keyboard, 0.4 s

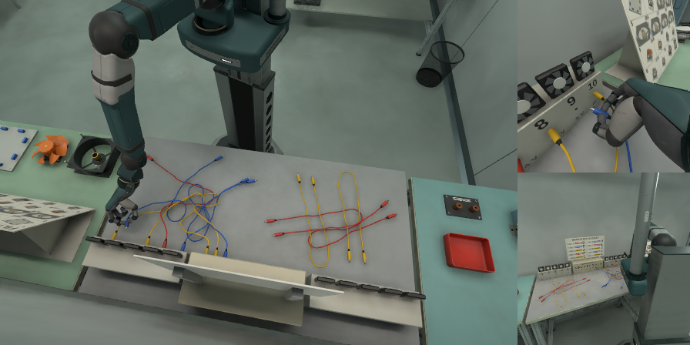R -453 879 244, 27 73 -63, -96 17 -22, 0, tips 19 35 106, 19 56 108, 6 45 63. Base. Camera 943, -1 90 44, 100 1 0

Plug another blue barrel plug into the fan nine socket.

> d16 f8 s7 i7 e17 l20 x1
